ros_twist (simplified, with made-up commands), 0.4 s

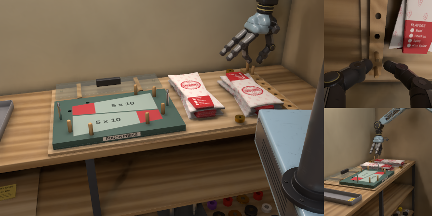R 850 94 93, -3 9 -100, -29 95 9, 20, tips 0 -23 176, 30 125 157, 0 21 178, -30 124 157. Camera -432 396 582, 87 4 -49, 4 -100 -1

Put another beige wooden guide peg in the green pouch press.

twist: {linear: {x: -0.001, y: 0.003, z: -0.031}, angular: {x: 0.00, y: 0.00, z: 0.00}}
gripper: {position: 0.020}
thumb: {thumb_x: 0.000, thumb_y: 0.000, thumb_z: 0.000}
index: {index_x: 0.000, index_y: 0.000, index_z: 0.000}
middle: {middle_x: 0.000, middle_y: 0.000, middle_z: 0.000}
ring: {ring_x: 0.000, ring_y: 0.000, ring_z: 0.000}
